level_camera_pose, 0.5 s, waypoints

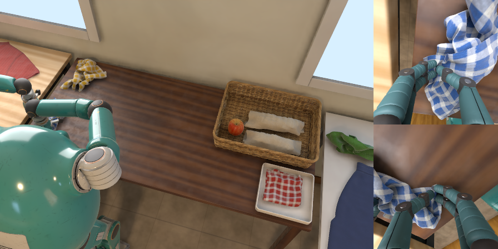R -606 1273 819, 0 100 0, 45 1 -89, 0, tips 0 -10 146, 12 5 147, -12 5 147. L -688 1272 935, 0 100 0, 99 0 -11, 0, tips 0 9 146, 12 -6 147, -12 -5 147. Base. Camera 2050, 1 81 58, 100 -2 0
R348818455500600500545501411000t500500500i500500500m500500500 L328818484500600500599500489000t500500500i500500500m500500500 B500500500

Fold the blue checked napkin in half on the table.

R349817455500600500545500411001t500510497i500496497m500495497 L328817484500600500599500489000t500492497i500507497m500507497
